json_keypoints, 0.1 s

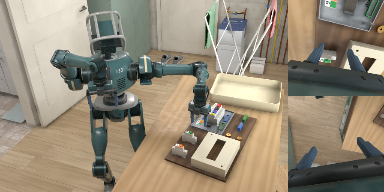R 485 -12 347, 0 0 -100, 0 100 0, 110. L 379 478 114, -1 1 -100, 57 82 0, 64. Base. Camera 1746 150 1173, -85 2 -53, 6 100 -5
{"right": {"points": [484.6, -11.5, 467.4, 484.8, -76.6, 347.4, 484.8, 53.4, 347.3]}, "left": {"points": [379.8, 477.1, 233.9, 402.7, 512.2, 113.9, 354.5, 443.3, 114.0]}, "base": [0.0, 0.0, 0.000]}

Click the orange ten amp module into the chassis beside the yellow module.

{"right": {"points": [484.9, -11.7, 467.2, 484.9, -76.7, 347.2, 485.0, 53.3, 347.1]}, "left": {"points": [432.1, 430.2, 234.1, 455.8, 464.7, 114.1, 407.6, 395.8, 114.2]}, "base": [0.0, -0.1, 0.000]}
